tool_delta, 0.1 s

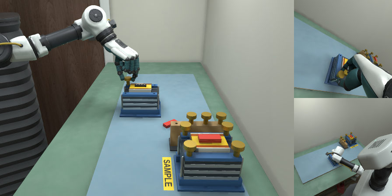R -70 277 790, 0 100 0, 96 0 -29, 14, tips 16 26 125, 15 65 126, 7 45 70, -10 42 62, -21 40 56. Base. Camera 398, -1 41 91, 100 1 0

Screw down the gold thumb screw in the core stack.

R500500500500500500503t493499500i506501500m500500499r500500500l500500500 B500500500
